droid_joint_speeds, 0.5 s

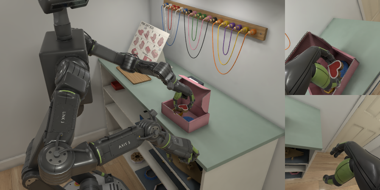R joints -39 68 26 124 46 -48 46, 394 -399 925, 13 15 -98, 97 -20 10, 62, tips 15 8 124, 24 85 126, 7 85 126, -10 41 66, -21 39 60. L joints 59 2 -68 85 22 -88 61, 523 -84 933, 1 0 -100, -99 13 -1, 42, tips 14 -15 124, 24 -72 126, 7 -73 125, -10 -42 56, -22 -41 51. Torso joints 461. Base. Camera 106 -1045 1614, 19 84 -51, 97 -23 -2

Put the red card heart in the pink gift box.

[0.00, 0.00, 0.00, 0.00, 0.00, 0.00, 0.00, 0.35, 0.000, 0.000, 0.000, 0.000, 0.000, 0.000, 0.000, 0.000, 0.000, 0.000, 0.000, 0.000, 0.000, 0.000, 0.000, -0.04, -0.10, 0.02, -0.40, -0.16, 0.11, 0.17, 0.71, 0.000, 0.000, 0.000, 0.000, 0.000, 0.000, 0.000, 0.000, 0.000, 0.000, 0.000, 0.000, 0.000, 0.000, 0.000, 0.000, 0.000, 0.000, 0.000]
